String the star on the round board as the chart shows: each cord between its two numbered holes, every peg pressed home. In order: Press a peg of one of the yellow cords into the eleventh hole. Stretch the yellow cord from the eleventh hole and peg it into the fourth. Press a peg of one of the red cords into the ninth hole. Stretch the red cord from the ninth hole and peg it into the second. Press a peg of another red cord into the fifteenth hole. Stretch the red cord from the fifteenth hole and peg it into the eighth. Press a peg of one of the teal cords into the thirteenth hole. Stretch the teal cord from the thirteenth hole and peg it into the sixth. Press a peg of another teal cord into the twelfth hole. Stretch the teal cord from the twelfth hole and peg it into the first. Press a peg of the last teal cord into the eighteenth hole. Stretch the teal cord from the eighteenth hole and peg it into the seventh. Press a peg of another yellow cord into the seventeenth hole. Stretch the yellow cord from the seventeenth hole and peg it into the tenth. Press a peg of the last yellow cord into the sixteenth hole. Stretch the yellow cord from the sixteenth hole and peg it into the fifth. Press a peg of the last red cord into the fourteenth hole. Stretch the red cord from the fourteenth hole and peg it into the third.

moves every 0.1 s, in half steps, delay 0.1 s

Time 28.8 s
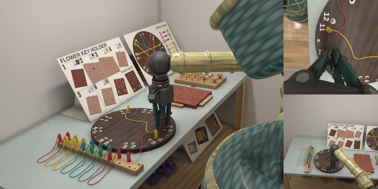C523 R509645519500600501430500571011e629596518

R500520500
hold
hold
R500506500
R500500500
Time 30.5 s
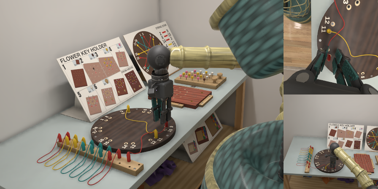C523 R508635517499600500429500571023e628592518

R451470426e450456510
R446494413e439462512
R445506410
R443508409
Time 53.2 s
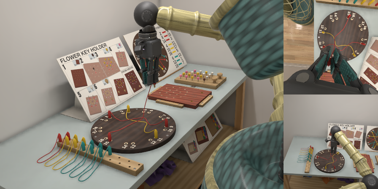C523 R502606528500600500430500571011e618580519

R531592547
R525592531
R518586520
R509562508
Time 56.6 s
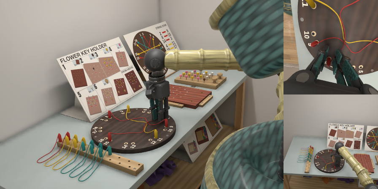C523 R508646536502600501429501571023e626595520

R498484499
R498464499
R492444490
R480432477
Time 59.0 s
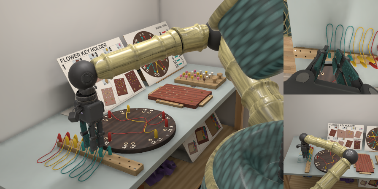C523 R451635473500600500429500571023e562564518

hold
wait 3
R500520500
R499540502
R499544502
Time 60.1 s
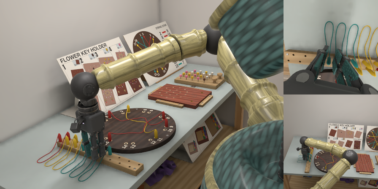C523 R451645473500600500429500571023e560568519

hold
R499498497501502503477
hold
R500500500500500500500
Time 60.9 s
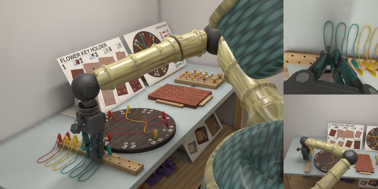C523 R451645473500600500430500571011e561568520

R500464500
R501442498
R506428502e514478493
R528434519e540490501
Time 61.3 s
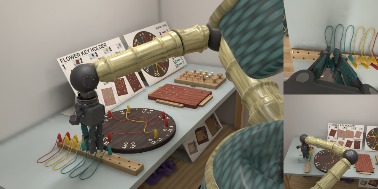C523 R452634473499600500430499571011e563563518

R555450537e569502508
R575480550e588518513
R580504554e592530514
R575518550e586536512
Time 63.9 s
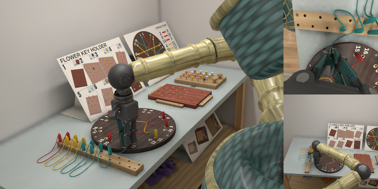C523 R478645491500600501430500571011e593577523

hold
hold
R500506500
R500500500
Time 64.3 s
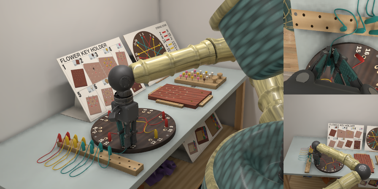C523 R478646491500600501430500571011e593577523

hold
hold
hold
R500500500500500500512
hold
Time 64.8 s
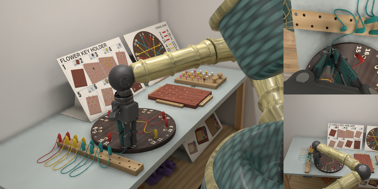C523 R478646491500600500430500571011e593577523

hold
hold
R498494499
R498478499
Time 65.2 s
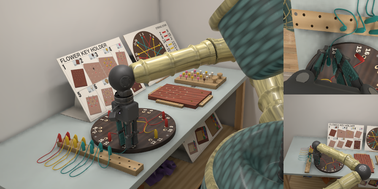C523 R478646491500600500430500571023e593577523

R498458496
R489442488e491482496
R476438479
R454462461
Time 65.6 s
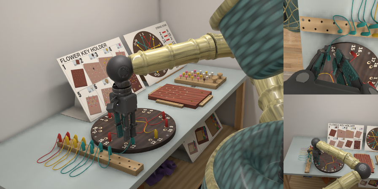C523 R476636490500600500430500571023e592574523

R435488446
R433506445e418476493
R445512453
R464512468
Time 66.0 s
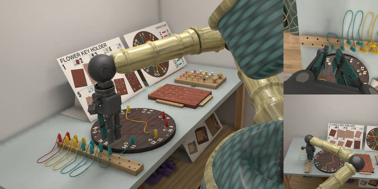C523 R463634479501600500430500571023e578567521

R477506480
R488504489
R493502496
hold
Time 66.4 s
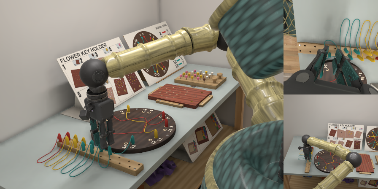C523 R459635475500600500430500571023e570565520

hold
hold
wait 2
R501522498
R501542498e496520507
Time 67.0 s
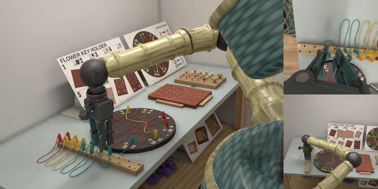C523 R459637475500600500430500571023e570566520

R500542500
R500530500
R499518497
R499512497
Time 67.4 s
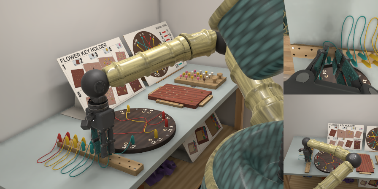C523 R459644475500600500430500571023e569569521

R500506500
hold
R501500498500500500477
hold
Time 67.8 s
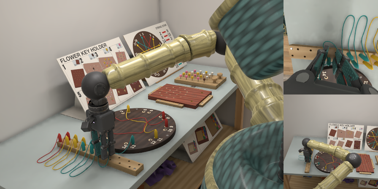C523 R459645475500600500430500571023e568569521

hold
hold
hold
hold
R500482500
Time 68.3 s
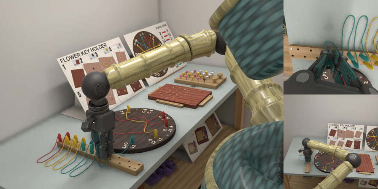C523 R459645475500600500430500571011e569569521

R500462500
R499440497e508482496
R498422499e510476492
R501408503e511470488
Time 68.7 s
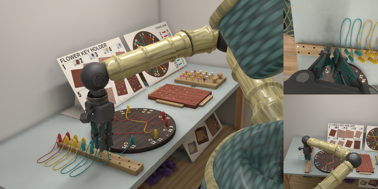C523 R459633475500600500430500571011e570565519

R502398504e513468487
R507398514e518470488
R513404531e527474489
R521414551e535486495
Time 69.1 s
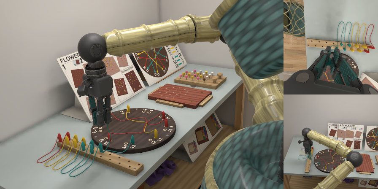C523 R460614478500600500430500571011e573560517

R528426565e542496499
R535444577e547506503
R538460586e547514505
R539474592e546518507
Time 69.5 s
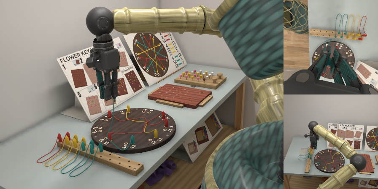C523 R468598495500600500430500571011e585560517

R543484594e546522507
R543492594e543526507
R543498597500500500500e539528507
R543506597e539528507
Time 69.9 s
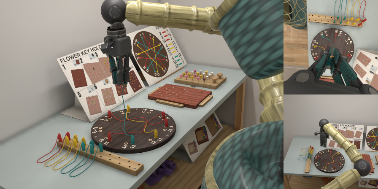C523 R477596516499600499430500571011e594565519

R543514594501500498500e534528506
R542524591e532530507
R539536589e532534507
R536554582
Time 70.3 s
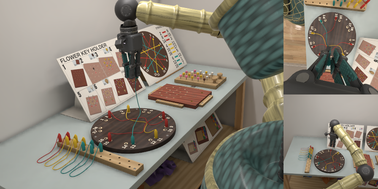C523 R485599534500600499430501571011e600570520

R532570570
R527582557
R522590546
R514588533e517538507
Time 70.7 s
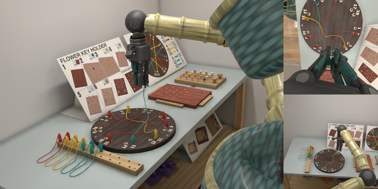C523 R492617550500600499430501571011e607579522

R508580520e513534506
R503560509e509524504
R501536503
R500516500
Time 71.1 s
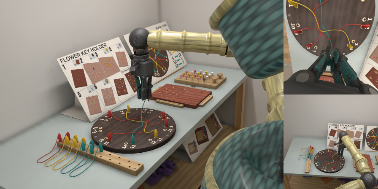C523 R493631553500600500430500571011e609585523

R499506497
R499502497
hold
hold
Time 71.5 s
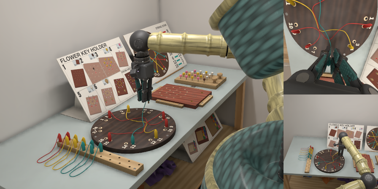C523 R493632553500600500430500571011e609585523

hold
hold
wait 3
R499514497
R499530497
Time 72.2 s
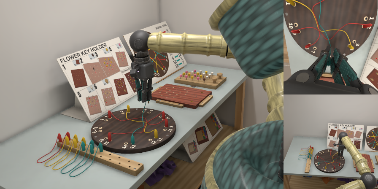C523 R493632553500600500430500571011e609585523

R499538497
R499538497
R501530498
R500522500
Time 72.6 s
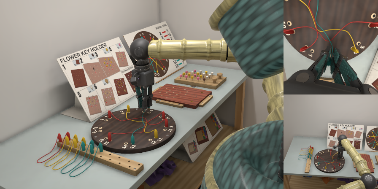C523 R493640553500600500430500571011e609587523

R500518500
R501520498
R498520499
R500522500
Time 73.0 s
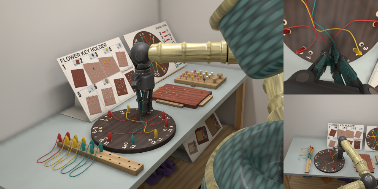C523 R493644553500600500430500571011e610588523

R500522500
R500522500
R500514500e504510501
Re504510501
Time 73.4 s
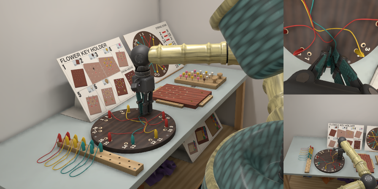C523 R493646553500600501430500571011e610588523

R500506500
R500502500
R500500500
hold
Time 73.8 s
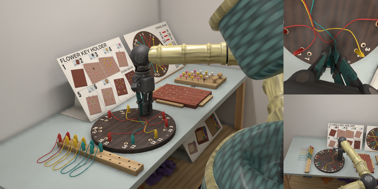C523 R493646553500600500430500571011e610589523

hold
R500500500500500500512
hold
hold
hold
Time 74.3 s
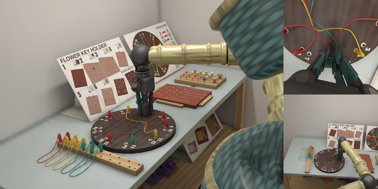C523 R493646553500600500430500571023e610589523

R499484497
R499462497
R492442487
R480430469e483482500
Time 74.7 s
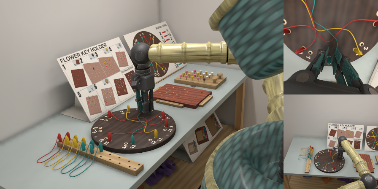C523 R493642553500600500430500571023e610588523

R463440448e473478501
R450470428
R440492414
R438502410
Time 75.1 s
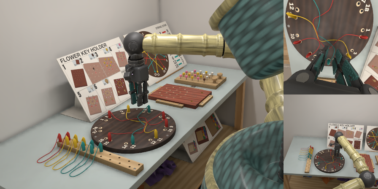C523 R485631540500600500430500571023e602581523

R440506411e447480503
R440506411e447484503
R437506411e444480501
R438506410e439476497
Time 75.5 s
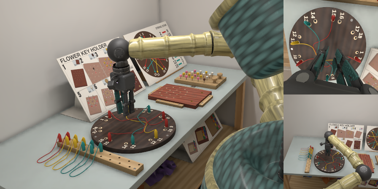C523 R471632521500600500430500571023e590576523

R438506410e436476495
R438506410e432476493
R438506410e429476491
R440504411e426478488
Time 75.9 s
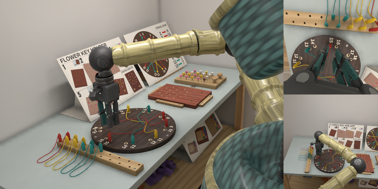C523 R458634501501600500430501571023e574570522

R442504415e427480487
R446506423e431480485
R456504436501500503500e444486486
R471502457e462494491
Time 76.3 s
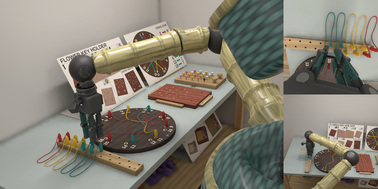C523 R446635483501600500430501571023e559566519

R484500477
R492500490
hold
hold
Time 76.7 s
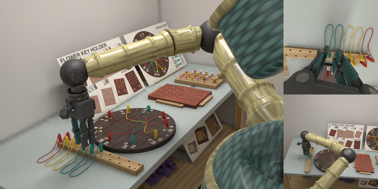C523 R443635479500600500430500571023e556565518

hold
hold
hold
R498500499
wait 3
R500520500
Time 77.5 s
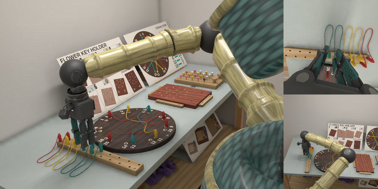C523 R443635479500600500430500571023e556565518

R500542500
R500544500
R500530500
R501518498e499512504
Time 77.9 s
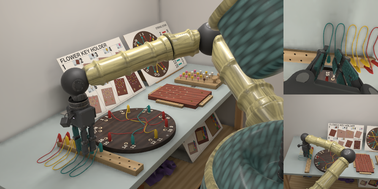C523 R443643479500600500430500571023e555567518

R501512498e498510503
R500506500e497506501
hold
R498500499500500500477
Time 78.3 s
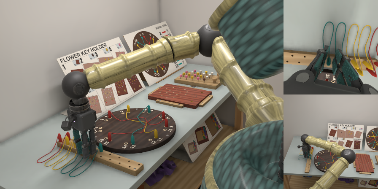C523 R443645479500600500430500571023e555569519

hold
R501500498
hold
hold
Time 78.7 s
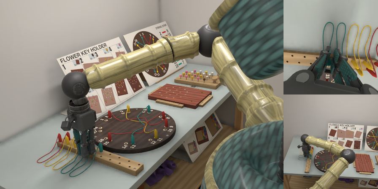C523 R443645479500600500430500571011e555569519

hold
R500484500
R500466500
R500442500
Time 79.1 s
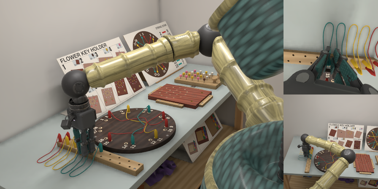C523 R443642479500600500430500571011e556568519

R504428501501500498500e510476492
R529430507e536484500
R560444519e565492508
R583470527
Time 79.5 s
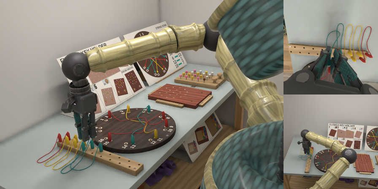C523 R447629480500600501430500571011e559564518

R591494530
R594510532
R597514532e599538514
R598514530e599546511
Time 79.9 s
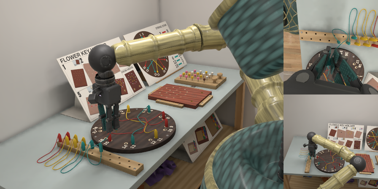C523 R467628487499600500430499571011e580567521

R595514531e598546506
R586512527
R575512524
R554510517
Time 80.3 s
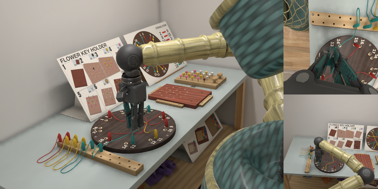C523 R487631494499600500430499571011e602577522

R534506511
R517502504
R507500500
hold
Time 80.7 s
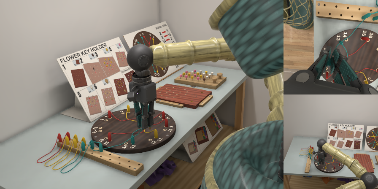C523 R494632496500600500430500571011e611581521

hold
hold
hold
hold
R497516498
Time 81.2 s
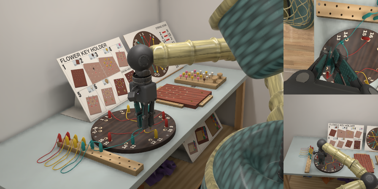C523 R494632496500600500430500571011e611581521

R497532498
R497540498
R498538499
R500530500500500500500
